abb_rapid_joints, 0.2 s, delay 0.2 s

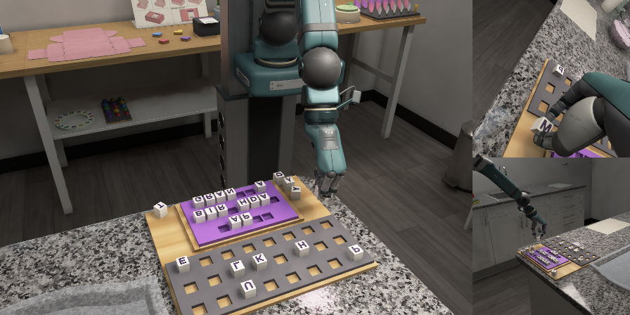R joints 14 29 108 17 -5, 579 -118 69, -21 -1 -98, 96 -16 -21, 8, tips 15 30 124, 15 61 125, 7 44 69. Torso joints 682. Base. Camera 1143 -484 561, -80 26 -54, 31 95 0
MoveAbsJ [14.1,29.2,108.4,17.3,-5.4], vmax, fine, tool0;
g_MoveTo 7.8;
Set_thumb [15.3,29.9,124.2];
Set_index [15.4,61.5,125.4];
Set_middle [6.6,44.1,69.2];
Set_torso [681.6];
Set_base [0.0,0.0,0.0];

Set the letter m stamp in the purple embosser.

MoveAbsJ [19.1,30.9,104.8,19.3,-25.7], vmax, fine, tool0;
g_MoveTo 0.0;
Set_thumb [16.0,32.8,123.7];
Set_index [16.4,57.7,124.5];
Set_middle [6.5,43.9,68.8];
